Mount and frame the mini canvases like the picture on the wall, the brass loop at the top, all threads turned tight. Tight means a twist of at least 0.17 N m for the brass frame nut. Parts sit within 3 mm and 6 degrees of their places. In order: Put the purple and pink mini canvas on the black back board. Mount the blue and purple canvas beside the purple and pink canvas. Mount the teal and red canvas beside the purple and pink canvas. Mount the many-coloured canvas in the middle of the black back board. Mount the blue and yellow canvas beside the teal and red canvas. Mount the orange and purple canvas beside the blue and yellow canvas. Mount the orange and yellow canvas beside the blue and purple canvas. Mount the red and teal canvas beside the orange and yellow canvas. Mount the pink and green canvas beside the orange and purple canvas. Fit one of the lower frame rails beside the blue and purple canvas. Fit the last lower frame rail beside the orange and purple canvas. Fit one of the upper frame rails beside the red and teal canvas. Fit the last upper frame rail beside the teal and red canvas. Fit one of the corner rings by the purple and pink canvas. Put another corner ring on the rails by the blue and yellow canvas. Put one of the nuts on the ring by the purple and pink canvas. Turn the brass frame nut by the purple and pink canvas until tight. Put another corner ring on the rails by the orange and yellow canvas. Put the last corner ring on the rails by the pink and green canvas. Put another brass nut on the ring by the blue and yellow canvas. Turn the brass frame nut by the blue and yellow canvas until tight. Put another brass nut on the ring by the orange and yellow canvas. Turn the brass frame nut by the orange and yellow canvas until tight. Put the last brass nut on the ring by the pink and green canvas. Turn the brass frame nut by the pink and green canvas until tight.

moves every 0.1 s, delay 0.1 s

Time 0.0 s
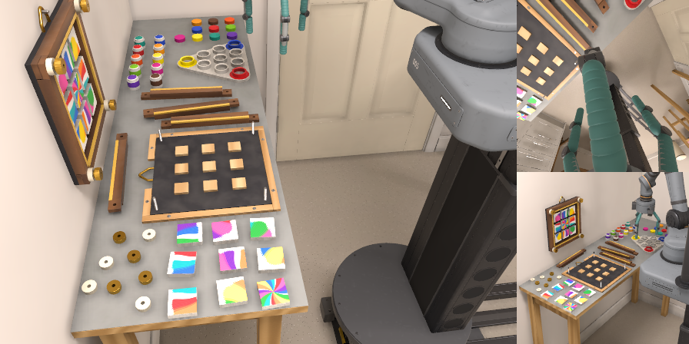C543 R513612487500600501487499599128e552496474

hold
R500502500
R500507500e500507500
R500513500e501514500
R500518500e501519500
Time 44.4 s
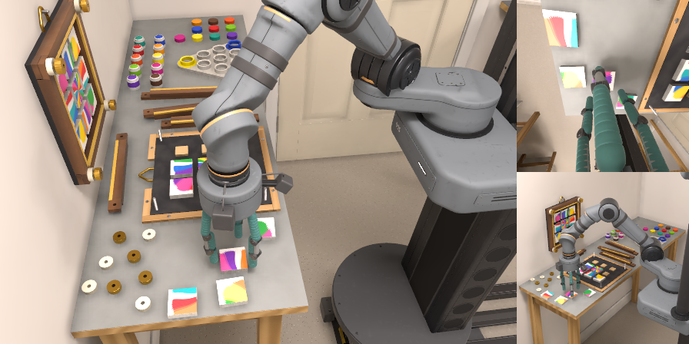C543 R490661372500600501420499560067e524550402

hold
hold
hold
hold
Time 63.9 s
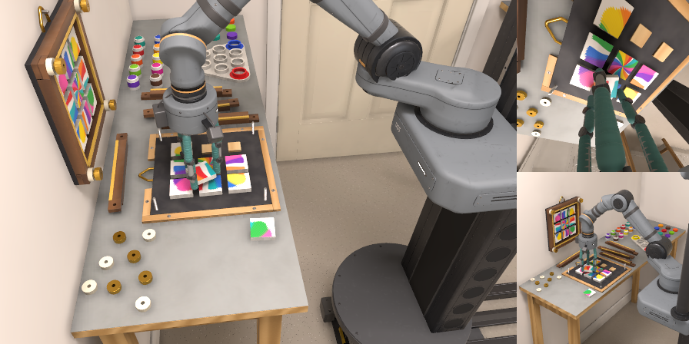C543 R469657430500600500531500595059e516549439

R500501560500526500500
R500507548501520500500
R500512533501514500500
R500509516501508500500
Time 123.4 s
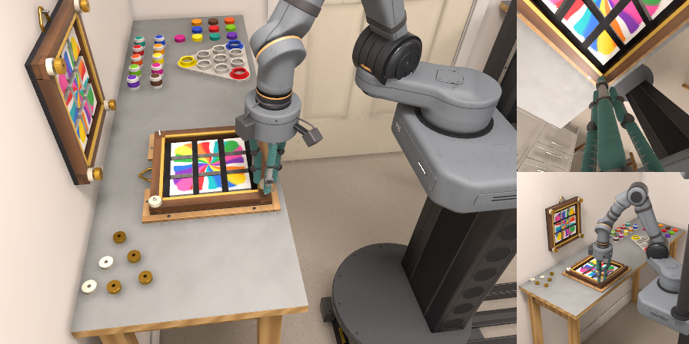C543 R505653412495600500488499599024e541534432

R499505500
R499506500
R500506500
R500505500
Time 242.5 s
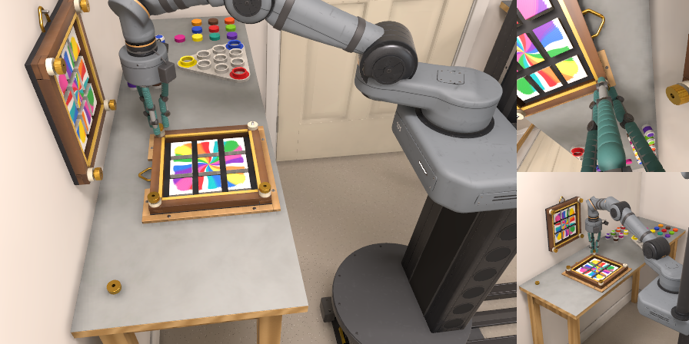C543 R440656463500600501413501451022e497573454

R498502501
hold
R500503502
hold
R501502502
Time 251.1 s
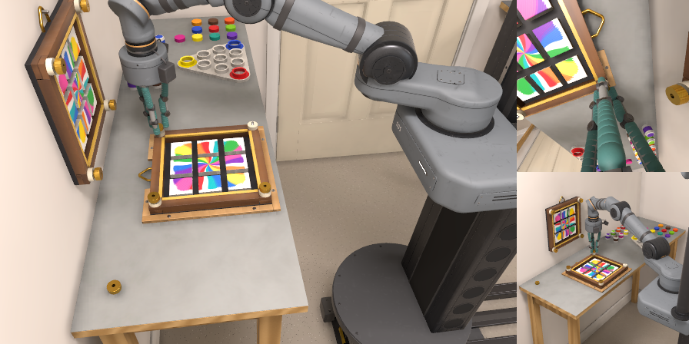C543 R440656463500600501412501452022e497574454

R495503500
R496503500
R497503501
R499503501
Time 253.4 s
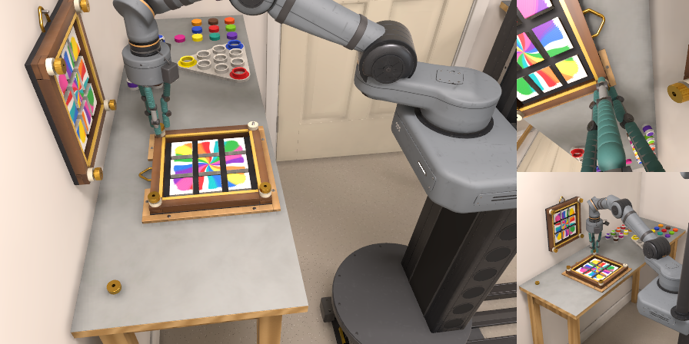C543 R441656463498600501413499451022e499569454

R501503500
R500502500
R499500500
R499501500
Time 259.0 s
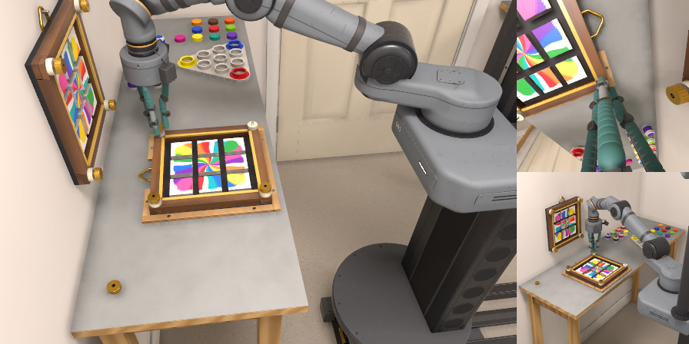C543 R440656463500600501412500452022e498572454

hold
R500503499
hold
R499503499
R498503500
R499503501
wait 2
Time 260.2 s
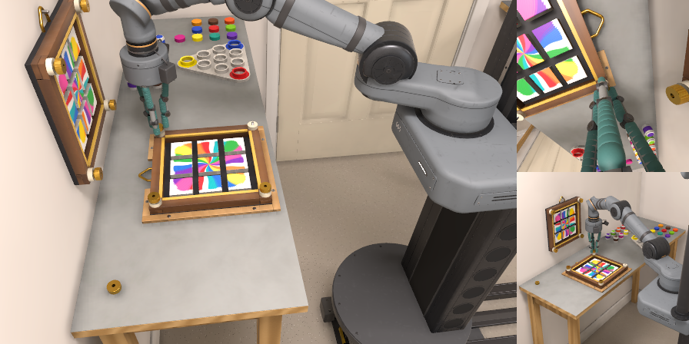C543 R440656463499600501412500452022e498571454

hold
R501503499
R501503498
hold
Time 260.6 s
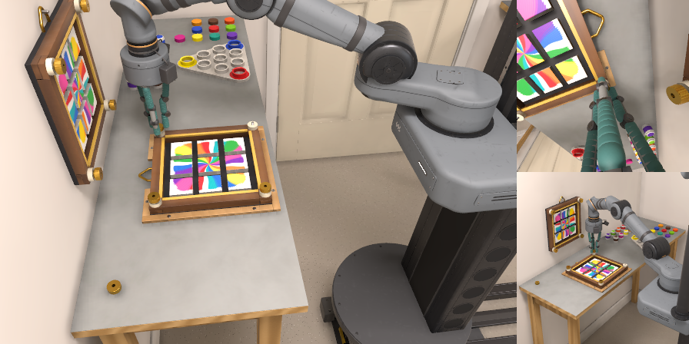C543 R440656463499600501412500452022e498571454

R500503498
R499503497
hold
R498503497
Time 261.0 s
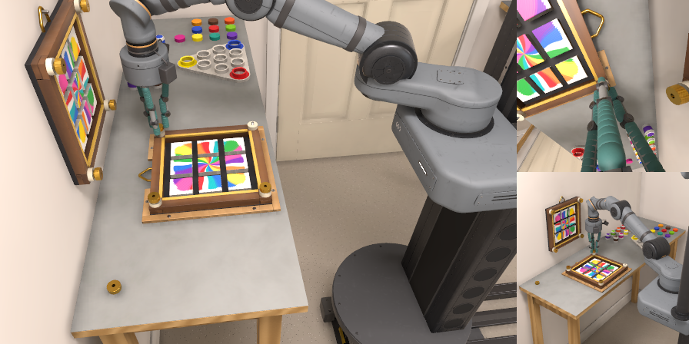C543 R440656463500600502412501452022e498572453

R497503497
R497503498
R496503498
hold
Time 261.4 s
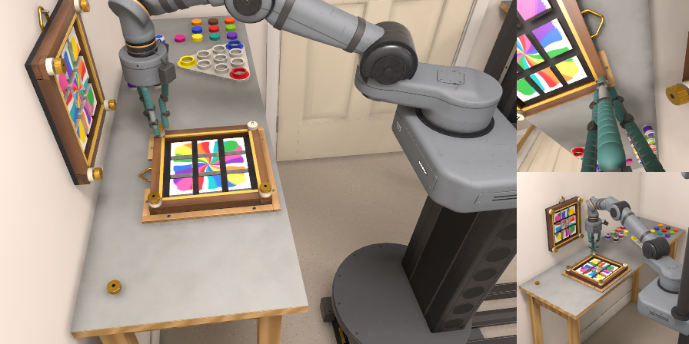C543 R440656463500600501412501452022e497573453

R496503499
R496502500
R498502501
R499503501
R500503501
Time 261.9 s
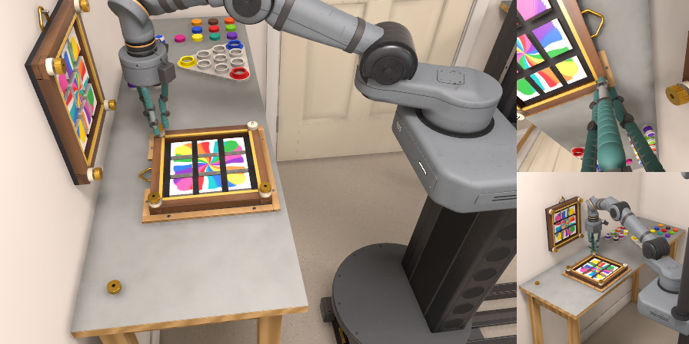C543 R440656463500600501412501452022e498572454

R501502501
R501503501
hold
hold
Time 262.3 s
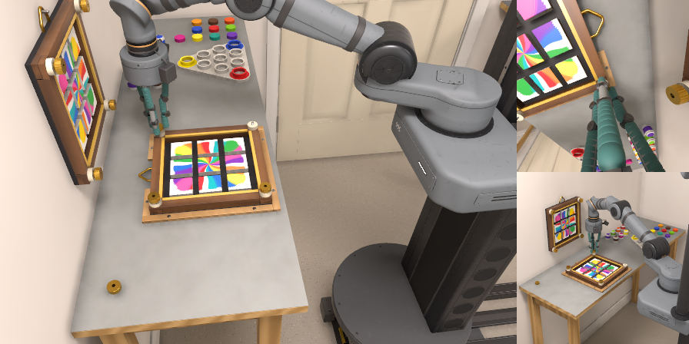C543 R440656463499600501412500452022e498571454

hold
R502503501
R502503502
R503503502
hold
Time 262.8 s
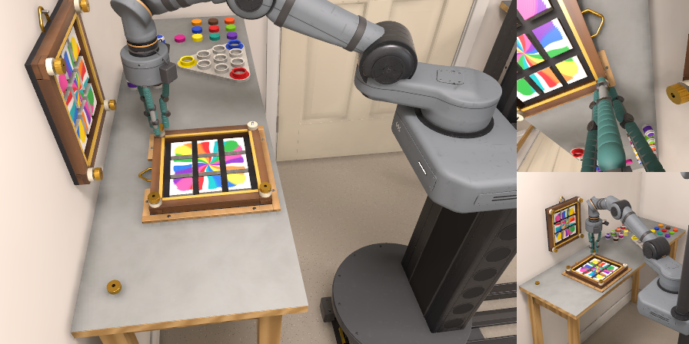C543 R440656463499600501412500452022e498571454

R503503502
R505503502
R506503502
hold
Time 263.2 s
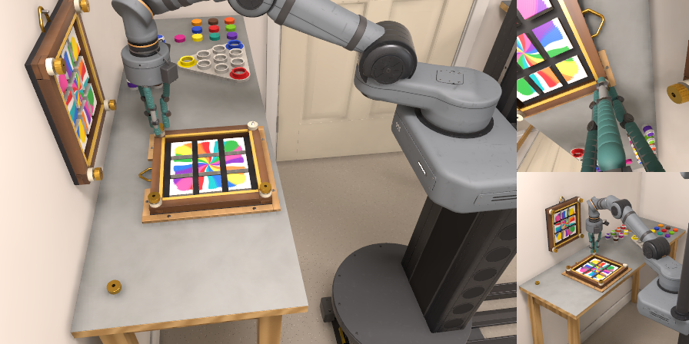C543 R441656463498600501413499451022e499569454

R505503500
R506504499
hold
R504503499
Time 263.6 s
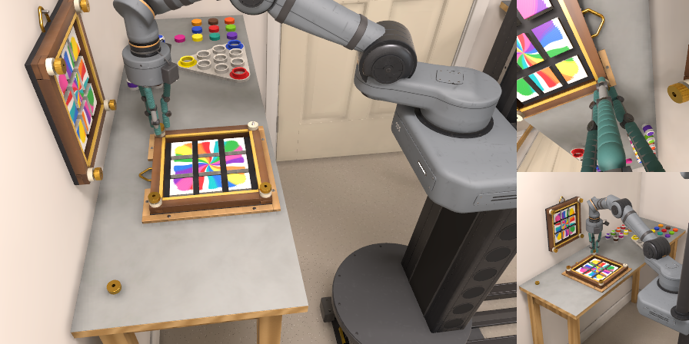C543 R441656463498600502413499452022e499569454

R503503499499500499500
R502504499499500500500
R501502500
R500501500
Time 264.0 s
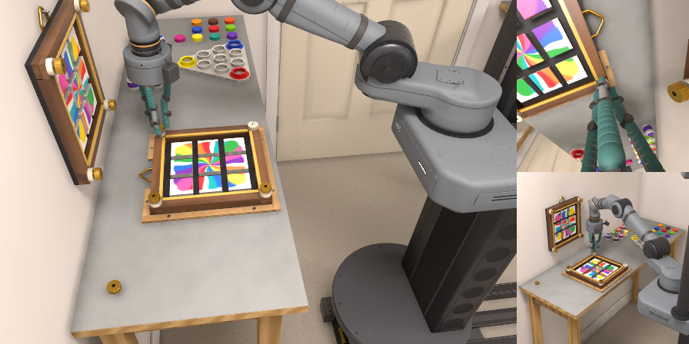C543 R441656463498600501413498452022e499569454

R499500500
hold
R499502501
hold
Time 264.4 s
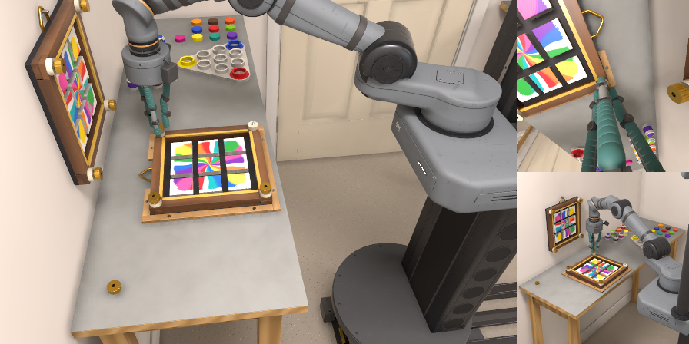C543 R441656463498600501413499452022e499570454

R499503501
R497503503
R497503504
hold
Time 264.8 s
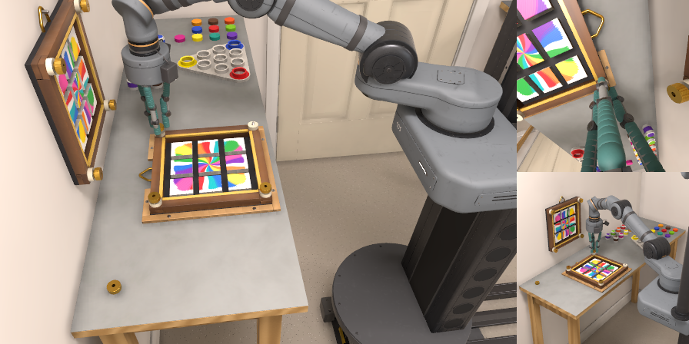C543 R441656463499600500413499452022e498571454

R498503503
R498502504
hold
R498503503
hold
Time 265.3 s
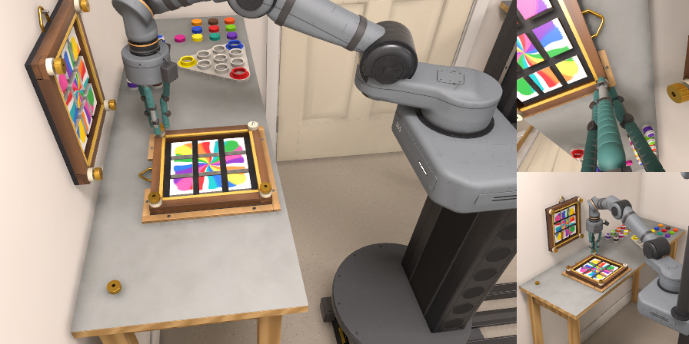C543 R441656463499600500413499452022e498571455

R498502503
R499502502
R498503501
R498503500
R498502499
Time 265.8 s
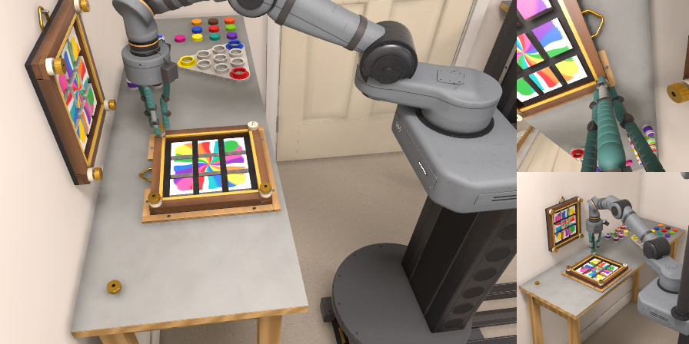C543 R441656463499600501412499452022e499571454

R497502498
R497503497
R496503497
R496503496
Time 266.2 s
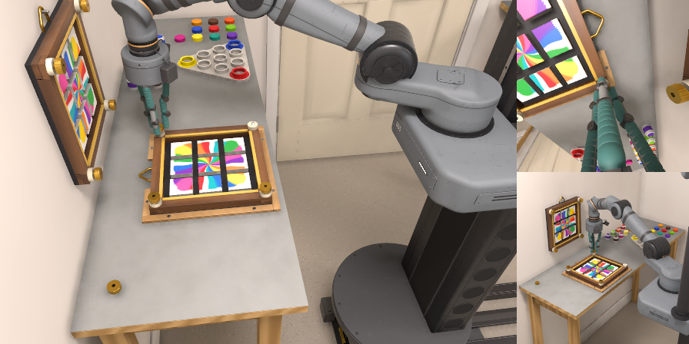C543 R440656463499600501412499452022e498571454

R496502495
R495503495
hold
R496502496
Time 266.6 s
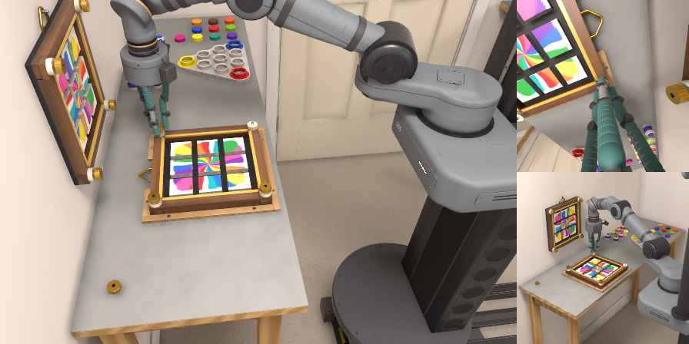C543 R440656463499600501412500452022e498572454

R498502497500499500500
R499502497
R500501498500500500500
R501500498
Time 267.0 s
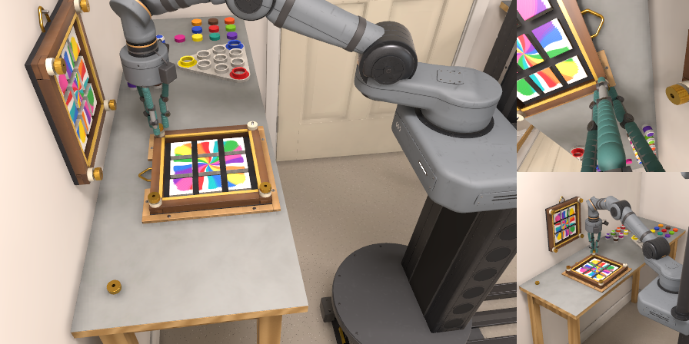C543 R440656463499600501412500452022e498571454

R501499499
R501500500
R501501500
R501502500
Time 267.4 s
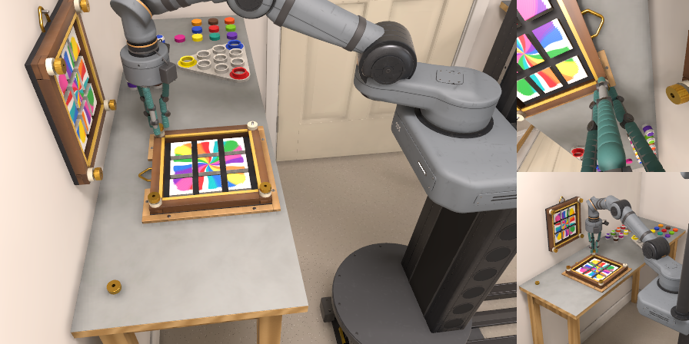C543 R440656463499600501412500452022e498570454

R501503500
hold
hold
R499503504
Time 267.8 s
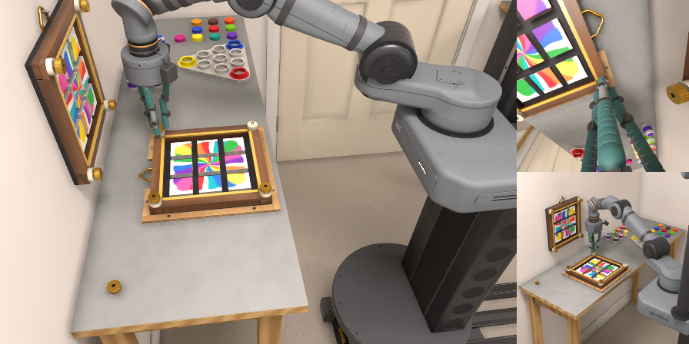C543 R440656463499600501412499452022e499570454

R499503506
R500503506
R501503506
R501503508
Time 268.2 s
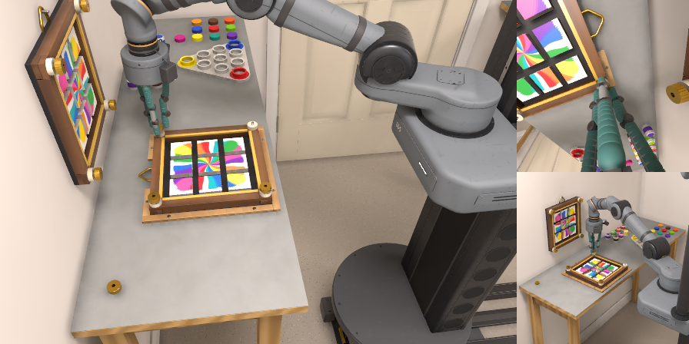C543 R440656463499600500413499452022e498571454

R502503509
R502503509
R503503509
R503502509
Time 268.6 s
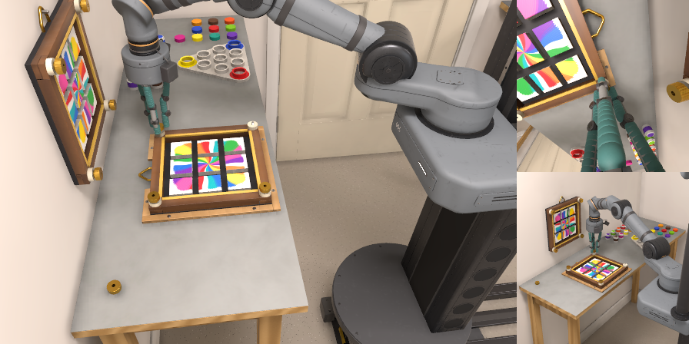C543 R440656463499600500413499451022e499570455

R502500508
R502499506
R501500505
R501501504
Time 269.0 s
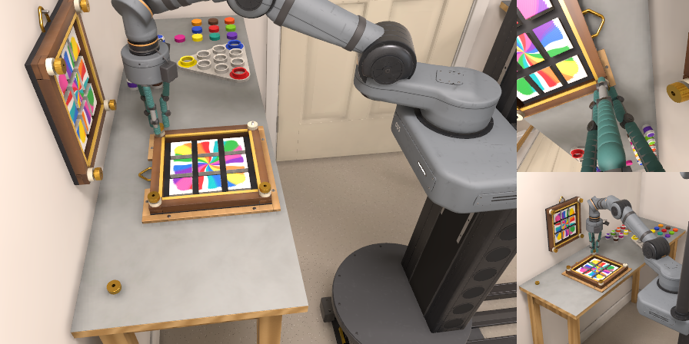C543 R440656463499600500413499452022e499571455

R501502505
R501503505
R500503504
hold
R500503503
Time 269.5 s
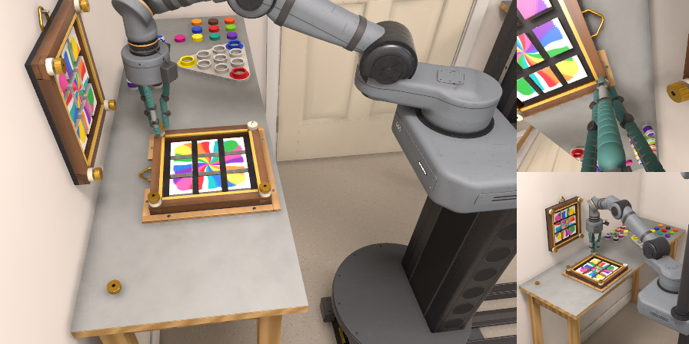C543 R440656463499600501412499452022e498571454

R500503502
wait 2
R501503502
R502502501
hold
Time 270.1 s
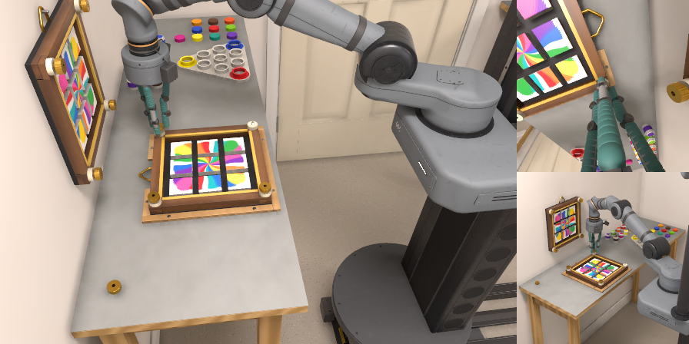C543 R440656463499600501412499452022e499570454

R503503500
R503503499
R504503499
R504503497
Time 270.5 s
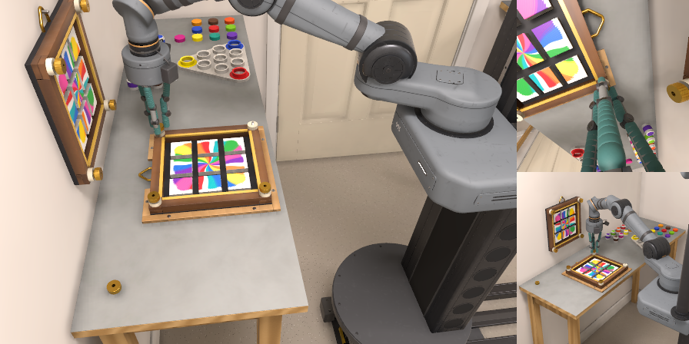C543 R441656463498600502412499452022e499569454

R505503496
R504503496
R503503495
R502502495
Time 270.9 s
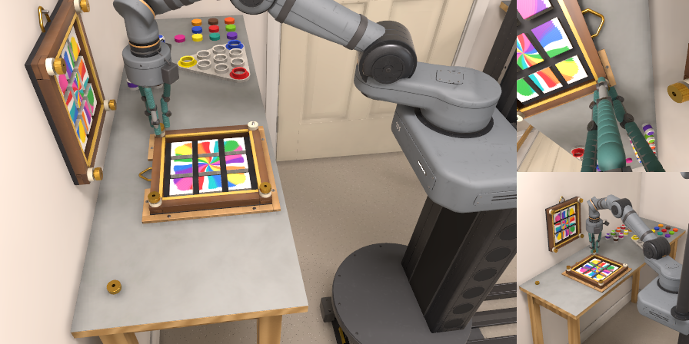C543 R441656463498600502412499452022e499569454

R501501496
R500500497
R499500498
R499501499
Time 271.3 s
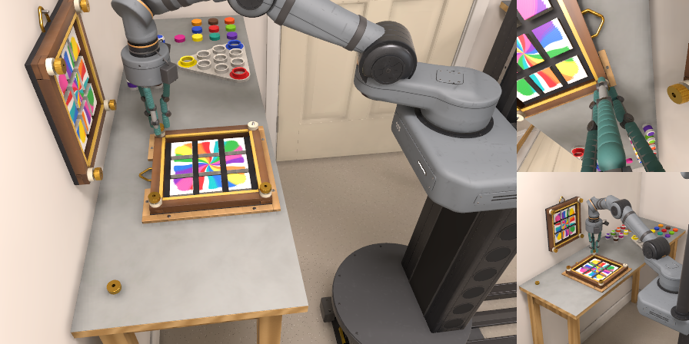C543 R441656463499600501412500452022e499570454

R499502499
R499503499
hold
R499503500
R500503500
R499503500
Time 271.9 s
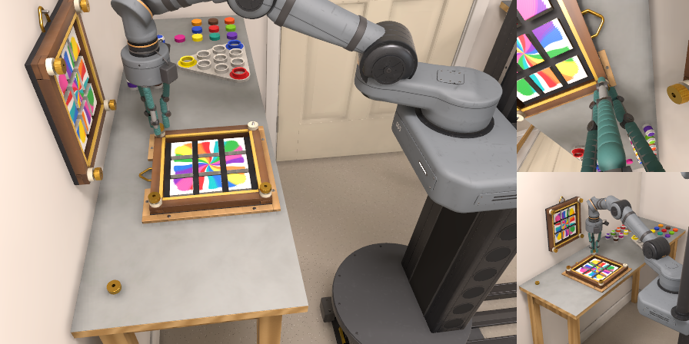C543 R441656463499600501412500452022e498571454

R498503499
hold
R498503498
R496502498
